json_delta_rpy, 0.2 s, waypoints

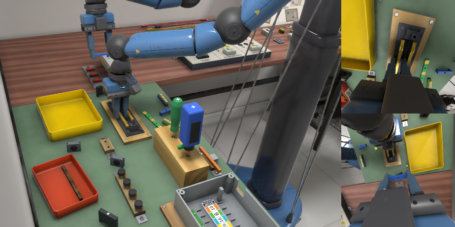R 587 -129 184, -4 25 -97, 99 14 0, 45. L 552 -4 33, 0 1 -100, -99 -14 0, 17. Base. Camera 738 907 684, -30 -76 -57, -95 31 8

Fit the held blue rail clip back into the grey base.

{"right": {"position": {"x": -0.6, "y": 0.1, "z": 0.2}, "grip": 0.38}, "left": {"position": {"x": 0.2, "y": 0.0, "z": 3.7}, "rotation": {"roll": -0.2, "pitch": 0.0, "yaw": 0.0}, "grip": 0.23}, "base": {"forward": -0.3, "left": 0.1, "turn_left": 0.0}}
